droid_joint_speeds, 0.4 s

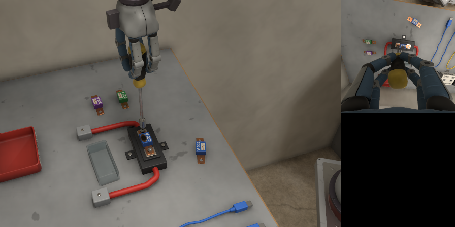R joints 2 16 86 0 77 -134, 846 -19 239, 1 0 -100, -66 75 0, 7, tips 19 -11 147, 18 11 147, -18 12 147, -18 -13 147. Torso joints 307. Base. Camera 643 572 715, 16 -69 -70, -97 -23 0

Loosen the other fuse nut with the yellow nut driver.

[-0.04, -0.02, 0.03, -0.01, 0.01, 1.86, 1.00, 0.000, 0.000, 0.000, 0.000, 0.000, 0.000, 0.000, 0.000, 0.000, 0.000, 0.000, 0.000, 0.000, 0.000, 0.000, 0.000]
